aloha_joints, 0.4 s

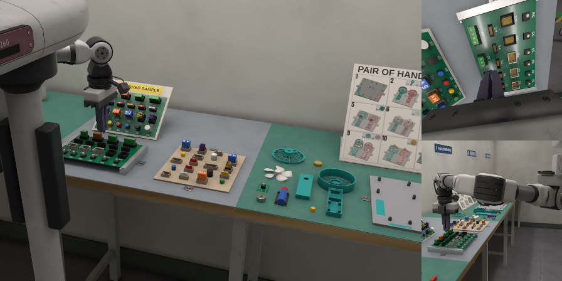R joints -58 100 88 107 80 90 43, 717 31 881, -1 0 -100, -100 5 1, 4. Torso joints 561. Camera -449 -550 1427, 89 19 -41, 23 -97 5
[-1.010, 1.739, 1.532, 1.872, 1.395, 1.565, 0.752, 0.03, 0.561]

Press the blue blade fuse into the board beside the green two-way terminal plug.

[-1.153, 1.719, 1.548, 1.893, 1.421, 1.558, 0.876, 0.00, 0.561]
